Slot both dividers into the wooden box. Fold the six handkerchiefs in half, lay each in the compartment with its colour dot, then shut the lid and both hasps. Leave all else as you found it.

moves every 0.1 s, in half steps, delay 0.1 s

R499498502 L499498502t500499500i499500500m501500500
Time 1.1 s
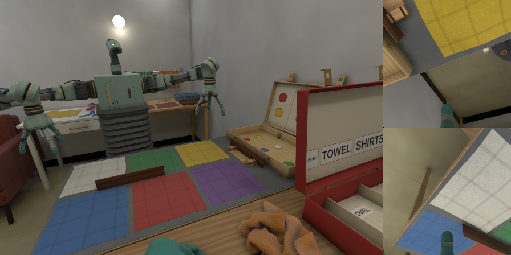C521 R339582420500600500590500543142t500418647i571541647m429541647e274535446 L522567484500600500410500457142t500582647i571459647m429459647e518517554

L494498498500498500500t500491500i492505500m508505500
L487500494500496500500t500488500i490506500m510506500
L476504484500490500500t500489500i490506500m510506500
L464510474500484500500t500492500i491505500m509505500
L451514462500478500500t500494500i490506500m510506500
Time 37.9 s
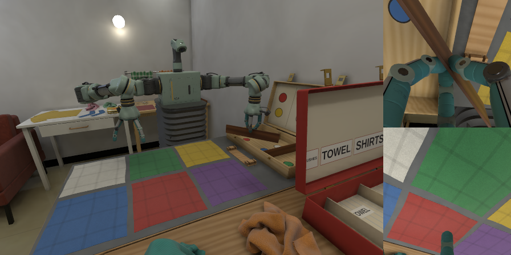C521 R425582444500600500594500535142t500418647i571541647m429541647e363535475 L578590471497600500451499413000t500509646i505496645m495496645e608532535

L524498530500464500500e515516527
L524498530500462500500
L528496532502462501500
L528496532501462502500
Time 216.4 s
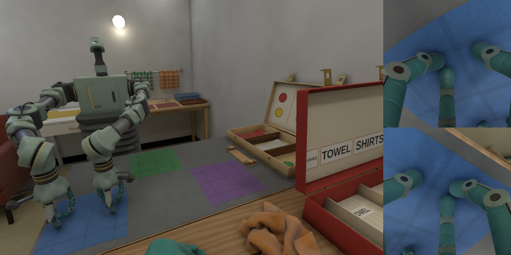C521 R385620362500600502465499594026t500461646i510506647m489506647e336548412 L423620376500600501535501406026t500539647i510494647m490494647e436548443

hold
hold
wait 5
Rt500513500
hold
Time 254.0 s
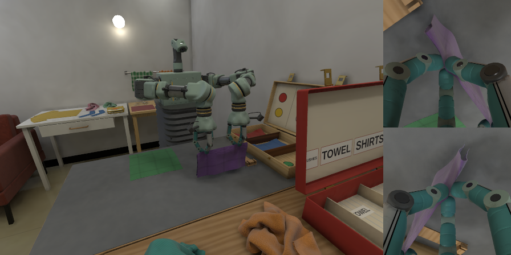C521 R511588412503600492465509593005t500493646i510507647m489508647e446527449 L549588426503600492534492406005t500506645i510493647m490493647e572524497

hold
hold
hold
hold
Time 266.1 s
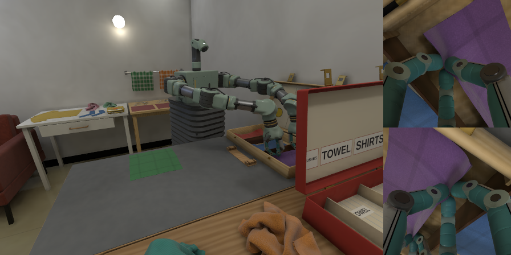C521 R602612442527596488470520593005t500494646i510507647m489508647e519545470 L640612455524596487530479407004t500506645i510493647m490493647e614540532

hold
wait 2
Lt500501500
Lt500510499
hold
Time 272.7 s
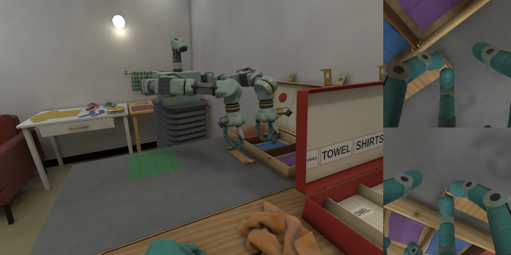C521 R541588421512599489477514596026t500461647i510506647m489506647e471526453 L580588431511599489524486404026t500540646i510494647m490494647e579524511

B488432473
B489436474
B490441477
B491449480
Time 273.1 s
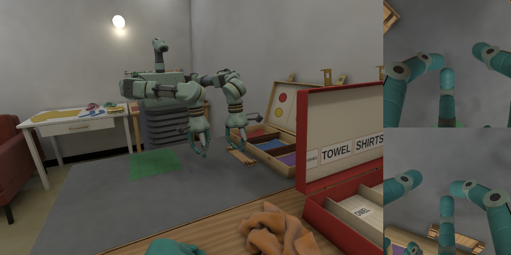C521 R502588408511599488485514598026t500461647i510506647m489506647e435526445 L542588415510599488516486402026t500540646i510494647m490494647e548524495

B493458483
B494468487
B496479492
hold
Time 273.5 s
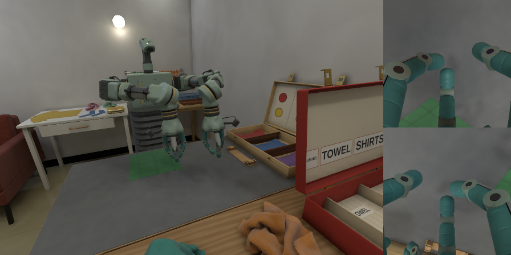C521 R480588402511599488489513598026t500461647i510506647m489506647e412526442 L520588408510599488512486402026t500540646i510494647m490494647e526524486

hold
hold
hold
hold
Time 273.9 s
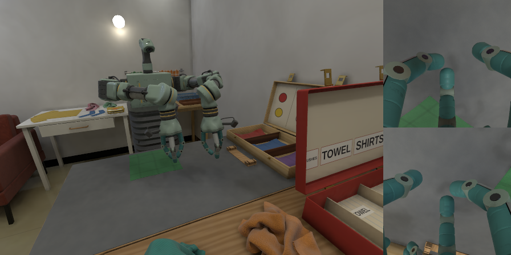C521 R480588402510599488489513598026t500461647i510506647m489506647e409526442 L520588407509599487512486402026t500540646i510494647m490494647e524524485

hold
hold
hold
hold
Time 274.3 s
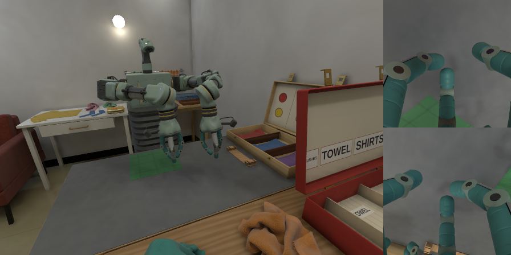C521 R478588402511599488489514598026t500461647i510506647m489506647e409526442 L519588407509599487512486402026t500540646i510494647m490494647e524524485

R493500508 L493500510
R485502514500498500500 L485500516500498500500
R472504523502498501500 L473504527502498501500
R465506531501496502500 L464506537501496502500
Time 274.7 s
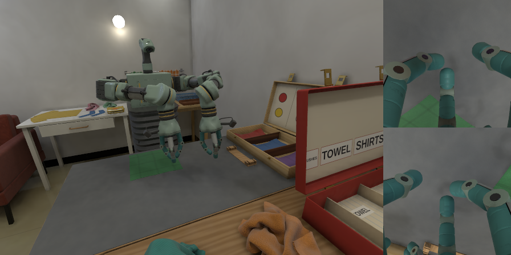C521 R477589404510599488488513598026t500461647i510506647m489506647e406526441 L517589409509599488512487402026t500540646i510494647m490494647e525524486

R455510538503494503500 L454512547503494503500
R450514545503494503500 L450514554503494503500
R445516548505494504500 L445514556505494504500
R445516548505494504500 L444516558505494504500
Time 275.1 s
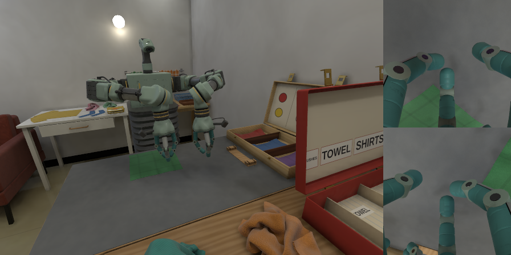C521 R470591410509599489485512598026t500461647i510506647m489506647e399526439 L510591416508599489515488402026t500540646i510494647m490494647e529523488

R445516548505492504500 L443516558505492504500
R445516548505492504500 L444518558503492503500
R445518550505492504500 L444516558503494503500
R445518548503494503500 L444516558503494503500
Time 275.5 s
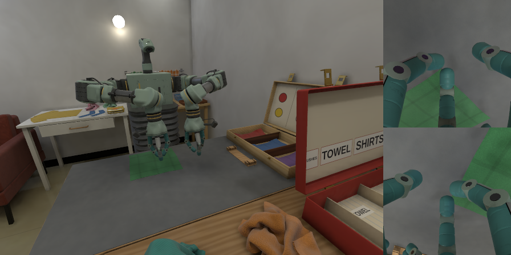C521 R461594418508599492481509598026t500461647i510506647m489506647e389526437 L501594426507599492520491402026t500540646i510494647m490494647e532524491

R447518549503494505500 L443518556505494504500
R447516549503494505500 L445518556505492504500
R447518549505492504500 L445518556505494504500
R445518548505492504500 L445518556505494504500
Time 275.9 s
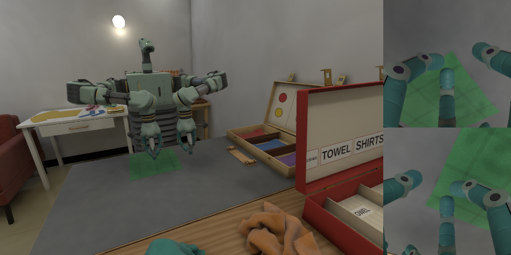C521 R452597426506600494477507597026t500461647i510506647m489506647e380527436 L491597435505600494524493403026t500540646i510494647m490494647e534525491

R447520549505494504500 L445520556505494504500
R447520549505494504500 L445520556503494503500
R447520551505494504500 L444520558503494503500
R444520552505492504500 L441520561503494503500
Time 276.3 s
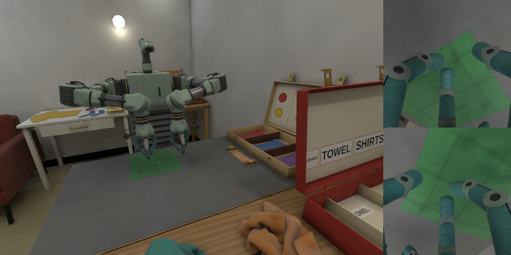C521 R443601434504600497473504596026t500461647i510506647m489506647e372529436 L482601445504600497527496404026t500540646i510494647m490494647e533528491

R441518555503492505500 L436520564505492504500
R437520556503494505500 L433520567505492506500
R439522556503494505500 L434522565
R444524554505494504500 L439524561503494503500
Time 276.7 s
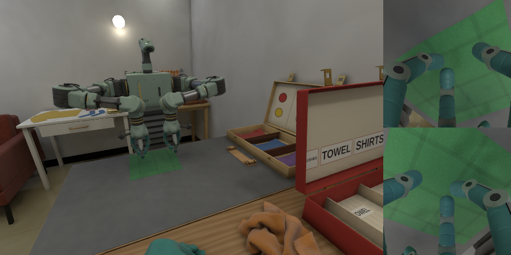C521 R433605444502600499469502595026t500461647i510506647m489506647e365531437 L471605456501600499532499405026t500540646i510494647m490494647e531532489

R457528543505494504500 L454530549503494503500
R470534529503494503500 L468534536503494503500
R485542516 L483544520503496503500
R493548508 L493548510
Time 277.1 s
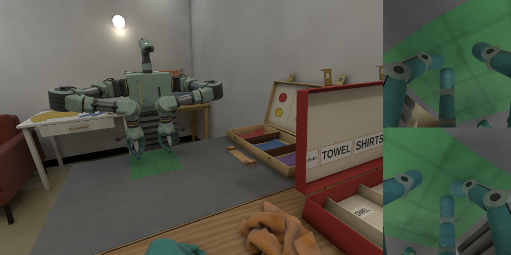C521 R425612451500600501465499594026t500461647i510506647m489506647e359536438 L463612464500600501535501406026t500540646i510494647m490494647e528539487

R499544504 L499546504
R499536502 L501534502
R499522502500500500500 L499522502
R499516502 L499514502
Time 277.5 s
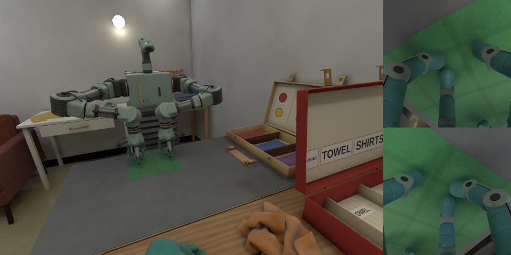C521 R425619451499600501465498594026t500461647i510506647m489506647e359540438 L463619464499600502535502406026t500540646i510494647m490494647e527544487

R501510502 L499512502
R501510502 L501512502
hold
hold
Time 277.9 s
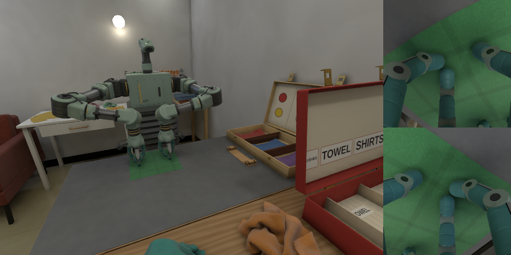C521 R425620451500600501465499594026t500461647i511506647m490506647e359541438 L462621464499600502535502406026t500539646i510494647m490494647e527546487

hold
Lt500491500
Lt500487500
hold
hold
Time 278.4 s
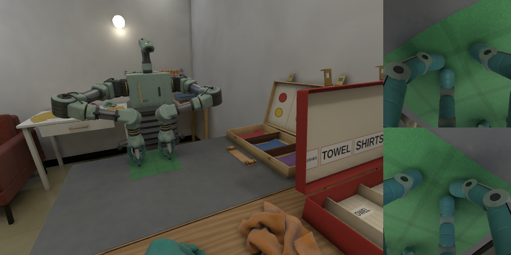C521 R425620451500600501465499594026t500461647i511506647m490506647e359542438 L462621464499600501535501406023t500535647i510494646m490494647e527546487

hold
hold
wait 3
Rt500513500
hold
